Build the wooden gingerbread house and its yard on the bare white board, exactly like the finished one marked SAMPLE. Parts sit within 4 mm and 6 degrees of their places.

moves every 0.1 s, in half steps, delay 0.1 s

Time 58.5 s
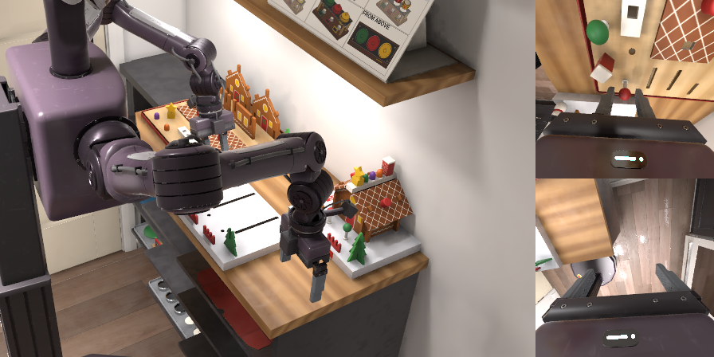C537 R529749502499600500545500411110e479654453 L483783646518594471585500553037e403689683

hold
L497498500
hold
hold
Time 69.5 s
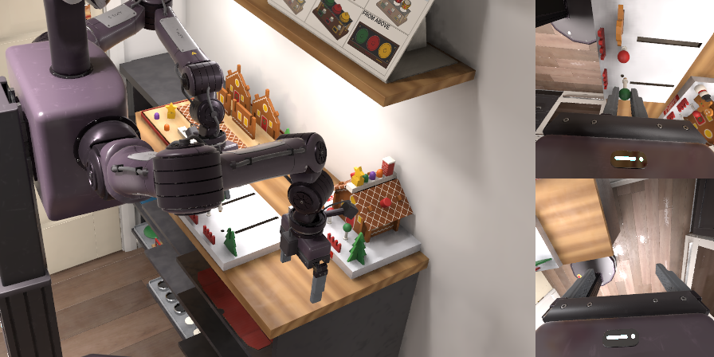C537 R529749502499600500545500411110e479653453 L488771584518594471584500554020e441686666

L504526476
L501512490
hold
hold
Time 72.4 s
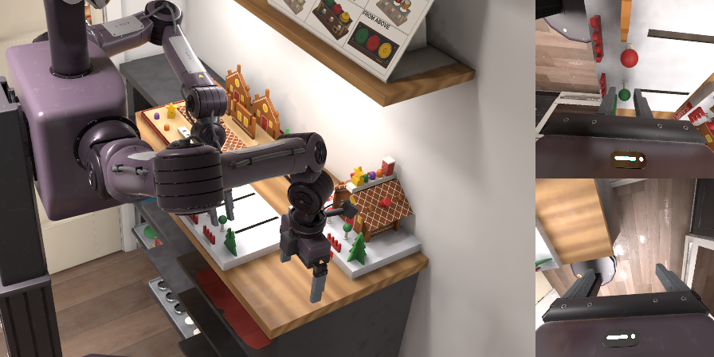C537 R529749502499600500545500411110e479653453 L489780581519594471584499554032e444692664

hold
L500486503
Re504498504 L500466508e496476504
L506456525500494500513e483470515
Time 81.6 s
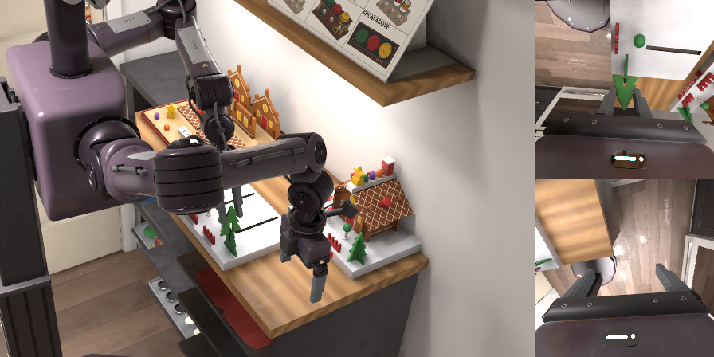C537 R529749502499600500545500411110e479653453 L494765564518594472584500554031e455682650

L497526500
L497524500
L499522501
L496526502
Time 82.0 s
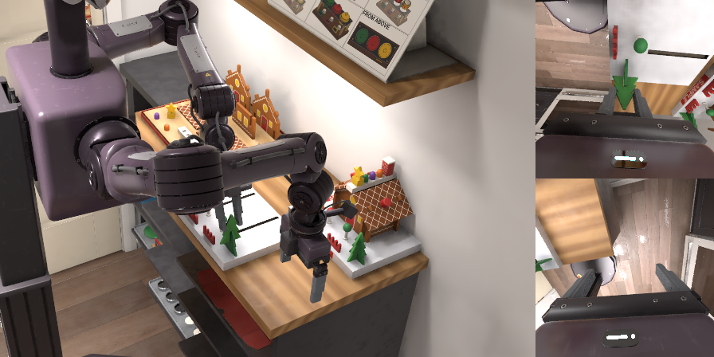C537 R529749502499600500545500411110e479653453 L494771564518594472584500554031e456685650

L496532502
L499526501
L499516501
L499508501
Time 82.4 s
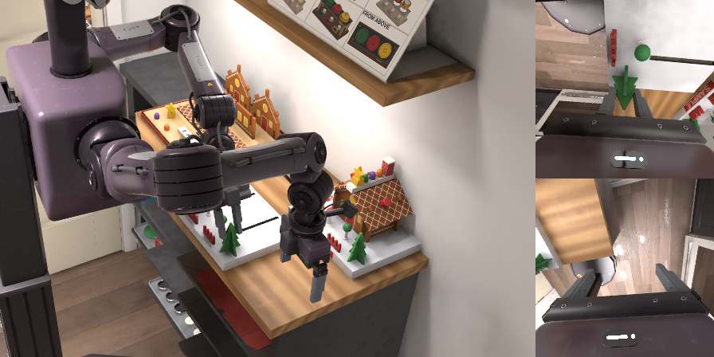C537 R529749502499600500545500411110e479653453 L494776564518594472584500553031e456689650

hold
L496500502
hold
L496500502500500500511
hold
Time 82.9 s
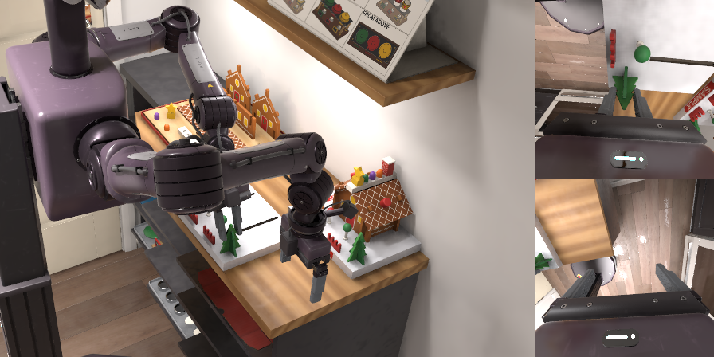C537 R529749502499600500545500411110e479653453 L494777564518594472584500554031e456689650

hold
hold
L499494501
L497476506e497484503
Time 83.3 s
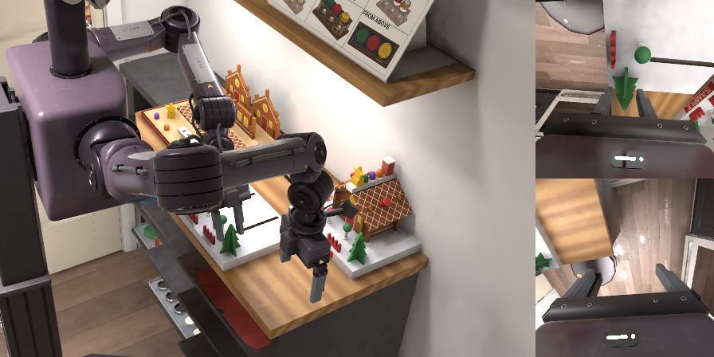C537 R529749502499600500545500411110e479653453 L494777564518594472584500554042e456689650

L499456516500500500481e492472509
L499442538e477464527
L497442561e461464543
L498462586
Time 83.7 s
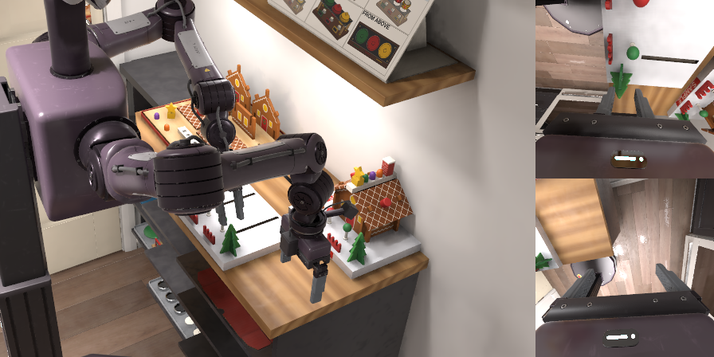C537 R529749502499600500545500411110e479653453 L494766572518594472584500554022e451681656

L499486602
L501500606
L501504606
L499502605e437494542
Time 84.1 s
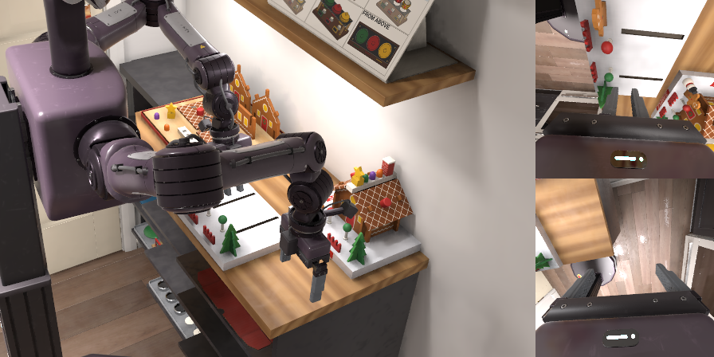C537 R529749502499600500545500411110e479653453 L495764595518594472584500554023e436681670

L498500603
L499502605
L500504608500500500500
L501502606
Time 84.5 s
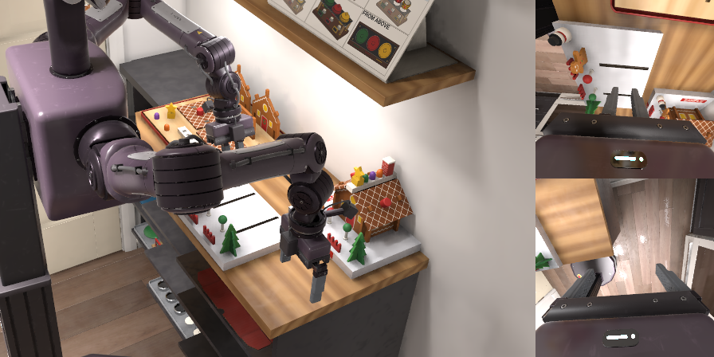C537 R529749502499600500545500411110e479653453 L495765618518594471585500553023e422681677

L499500605
L499502605500502500500e469496509
L499502605e475490506
L501500603
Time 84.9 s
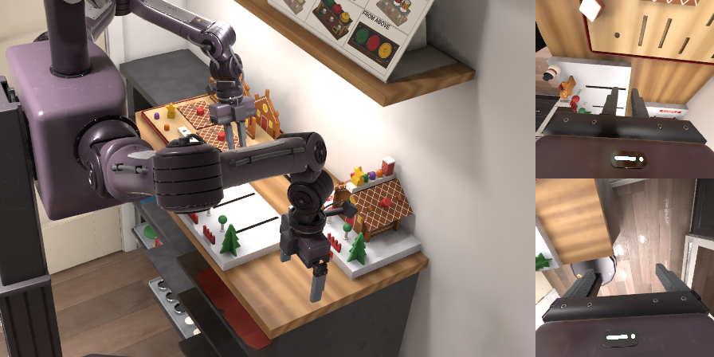C537 R529749502499600500545500411110e479653453 L496765642518594471585500552023e413680680

L499500605
L499502605
L499502605
L501502603500500500500
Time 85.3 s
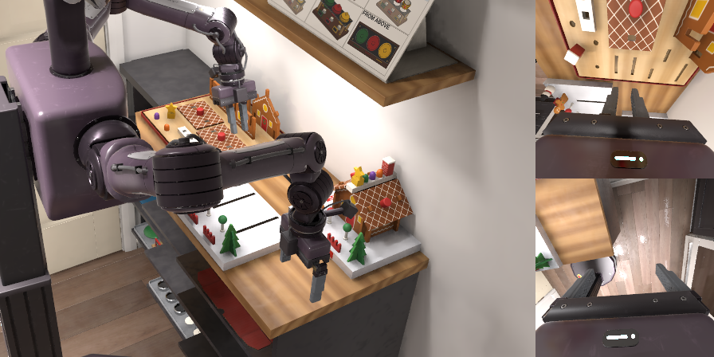C537 R529749502499600500545500411110e479653453 L496766665518594471585500552023e411680681

L501502603
L501502603e535496489
L499502602e545496485
L501502592e551500482
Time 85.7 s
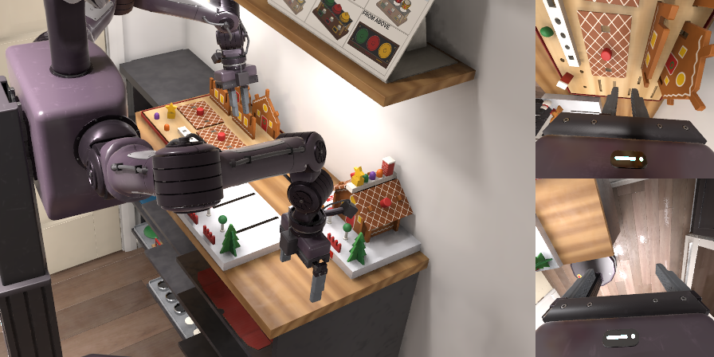C537 R529749502499600500545500411110e479653453 L497766688518594470585501552023e417680679

L500504578
L500502558
L498502537
L498500517
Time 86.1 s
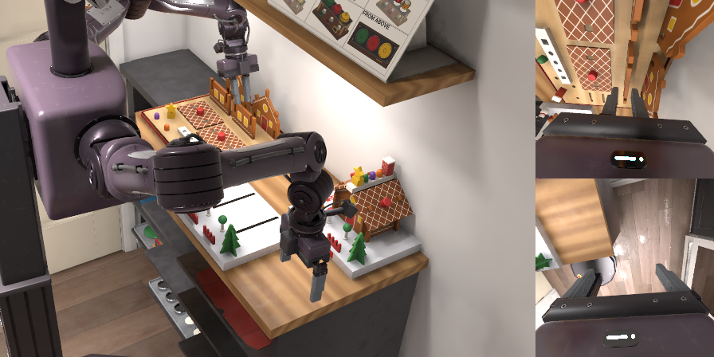C537 R529749502499600500545500411110e479653453 L497767702518594470585500552023e426681676

hold
hold
hold
hold
hold
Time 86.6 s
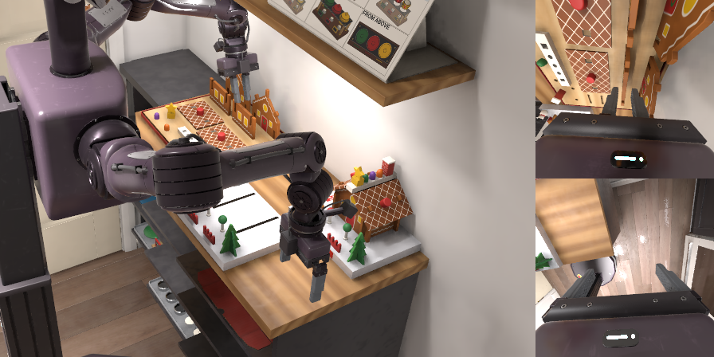C537 R529749502499600500545500411110e479653453 L497767703518594471585500552023e426681676

L497500497
L497502494
hold
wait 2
L501518493
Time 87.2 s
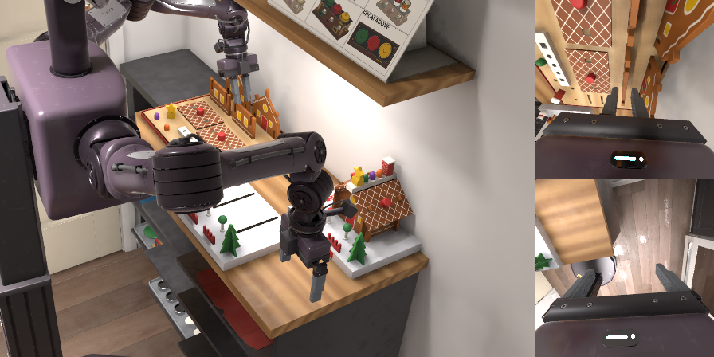C537 R529749502499600500545500411110e479653453 L497768702518594471585500552023e426681676

L504536487
L504540487500502500500
L504530490
L501516493
